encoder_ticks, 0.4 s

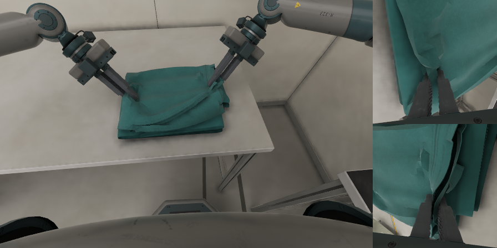R joints 93 45 -96 101 -53 70 51, 542 -116 86, -29 55 -78, -14 -83 -54, 12. L joints 91 55 -93 112 124 -67 58, 497 155 85, -24 -59 -78, 22 -81 54, 11. Torso joints 582. Base. Head -3 57. Camera 125 -3 493, 54 -3 -84, -5 -100 0
3109,2558,958,3194,1451,2841,2626,12,3083,2671,992,3320,3457,1285,2707,11,582,0,0,2048,2016,2699

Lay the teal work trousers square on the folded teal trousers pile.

3120,2603,954,3303,1317,2728,2644,6,3105,2712,975,3423,3310,1382,2735,5,583,0,0,2048,2014,2699
